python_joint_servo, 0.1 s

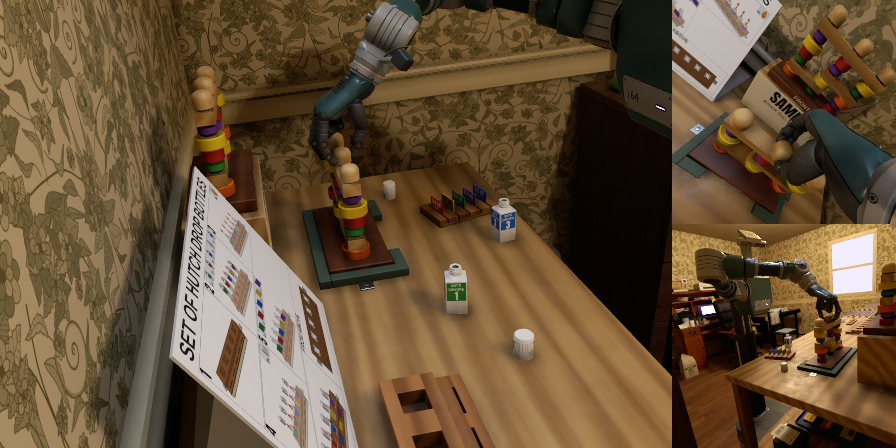R joints 107 46 -106 108 67 -63 63, 586 -107 176, 1 -1 -100, 99 12 1, 23, tips 11 28 124, 24 67 125, 6 67 124, -10 43 56, -22 42 51. Torso joints 695. Base. Camera 712 920 572, -9 -89 -45, -98 15 -10
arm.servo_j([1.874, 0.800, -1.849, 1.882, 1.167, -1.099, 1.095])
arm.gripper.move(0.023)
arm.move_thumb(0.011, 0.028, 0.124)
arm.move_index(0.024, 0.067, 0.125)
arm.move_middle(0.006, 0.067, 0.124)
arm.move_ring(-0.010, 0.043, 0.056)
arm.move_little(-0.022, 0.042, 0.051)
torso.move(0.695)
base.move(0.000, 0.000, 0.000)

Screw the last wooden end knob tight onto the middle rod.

arm.servo_j([1.876, 0.786, -1.851, 1.883, 1.148, -1.132, 1.148])
arm.gripper.move(0.008)
arm.move_thumb(0.022, 0.056, 0.112)
arm.move_index(0.022, 0.053, 0.121)
arm.move_middle(0.006, 0.055, 0.119)
arm.move_ring(-0.011, 0.043, 0.056)
arm.move_little(-0.021, 0.041, 0.051)
